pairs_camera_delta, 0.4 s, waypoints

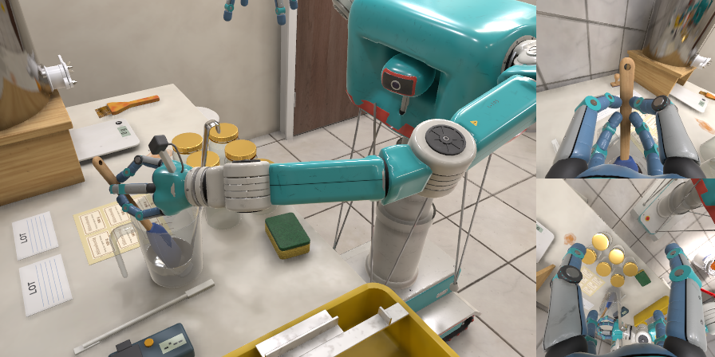R -12 -327 841, 1 80 59, 50 51 -70, 126, tips 0 -73 123, 72 0 123, 0 72 123, -72 0 123. L -232 16 697, -95 3 32, -3 -100 0, 18, tips 0 16 122, 16 0 122, 0 -16 121, -16 0 122. Camera 633, -1 -80 -59

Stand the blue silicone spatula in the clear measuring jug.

R: position x=+0 y=+0 z=+0 | L: position x=+0 y=+2 z=+2 rotation rx=+0.4 ry=-0.2 rz=+0.3 grip=-15 thumb thumb_x=+0 thumb_y=-12 thumb_z=-7 index index_x=-20 index_y=+0 index_z=-12 middle middle_x=+0 middle_y=+19 middle_z=-11 ring ring_x=+20 ring_y=+0 ring_z=-12
